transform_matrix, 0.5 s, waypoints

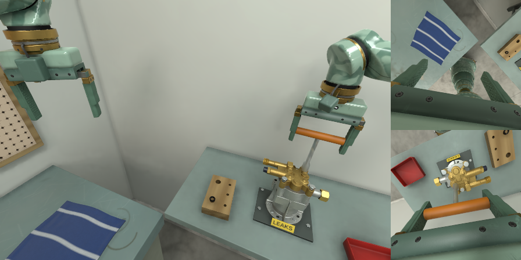R 494 -360 1133, -1 0 -100, 60 80 -1, 104. L 517 221 1239, 0 0 -100, 0 -100 0, 110. Base. Camera 150 -10 1412, 84 -9 -54, -11 -99 0
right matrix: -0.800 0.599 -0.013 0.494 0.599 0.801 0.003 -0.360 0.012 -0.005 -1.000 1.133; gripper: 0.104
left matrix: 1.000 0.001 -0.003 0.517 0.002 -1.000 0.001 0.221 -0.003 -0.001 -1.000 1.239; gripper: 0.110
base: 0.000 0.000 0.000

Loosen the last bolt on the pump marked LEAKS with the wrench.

right matrix: -0.041 0.999 -0.004 0.522 0.999 0.041 -0.003 -0.363 -0.003 -0.004 -1.000 1.132; gripper: 0.093
left matrix: 1.000 0.001 -0.003 0.516 0.001 -1.000 0.000 0.221 -0.003 0.000 -1.000 1.239
